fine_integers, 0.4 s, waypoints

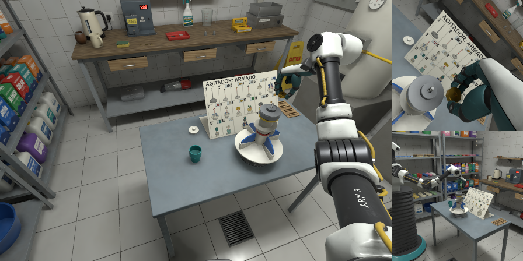R 564 -534 341, 0 0 -100, 98 21 0, 20, tips 15 28 124, 24 65 125, 6 63 125, -10 43 56, -22 42 51. Base. Head -18 42. Camera 90 -31 733, 68 -23 -70, -31 -95 1
56438,-53398,34114,19749,24411,58,2031,1504,2837,12406,2352,6460,12540,575,6277,12490,-1001,4324,5582,-2177,4167,5130,0,0,0,-3130,7340

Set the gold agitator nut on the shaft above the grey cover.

56165,-52401,33981,19678,24387,-4,572,1703,4875,11752,2172,5216,12155,620,5452,12089,-1014,4354,5561,-2105,4080,5197,6,-12,1,-3122,7340
